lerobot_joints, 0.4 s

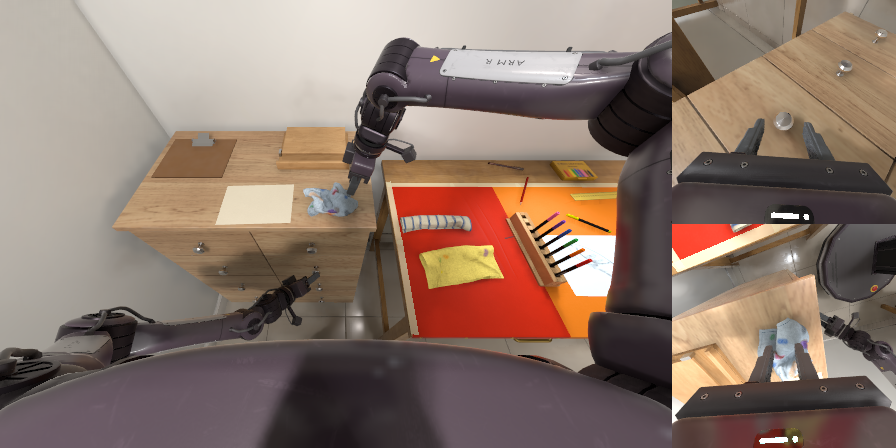R joints 110 23 -111 88 -66 21 80, 538 -43 992, 4 20 -98, -98 20 0, 30. L joints 23 40 -94 78 27 -5 105, 425 96 619, 66 -50 -56, 0 74 -67, 55. Torso joints 725. Base. Head 0 56. Camera 126 1 1423, 56 0 -83, 0 -100 0
{"right_j1.pos": 110.2, "right_j2.pos": 22.7, "right_j3.pos": -110.8, "right_j4.pos": 87.8, "right_j5.pos": -65.5, "right_j6.pos": 21.4, "right_j7.pos": 79.9, "right_grip.pos": 27, "left_j1.pos": 22.7, "left_j2.pos": 39.8, "left_j3.pos": -94.0, "left_j4.pos": 78.0, "left_j5.pos": 27.5, "left_j6.pos": -5.1, "left_j7.pos": 104.9, "left_grip.pos": 50, "t1.pos": 724.5, "forward.pos": 0.0, "left.pos": 0.0, "turn_left.pos": 0.0, "pan.pos": 0.0, "tilt.pos": 56.0}

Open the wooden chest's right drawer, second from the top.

{"right_j1.pos": 110.2, "right_j2.pos": 22.7, "right_j3.pos": -110.7, "right_j4.pos": 87.9, "right_j5.pos": -65.5, "right_j6.pos": 21.4, "right_j7.pos": 79.9, "right_grip.pos": 27, "left_j1.pos": 23.6, "left_j2.pos": 34.5, "left_j3.pos": -92.6, "left_j4.pos": 70.9, "left_j5.pos": 24.7, "left_j6.pos": -3.7, "left_j7.pos": 106.4, "left_grip.pos": 50, "t1.pos": 724.5, "forward.pos": -0.1, "left.pos": -0.1, "turn_left.pos": 0.0, "pan.pos": -0.1, "tilt.pos": 56.0}
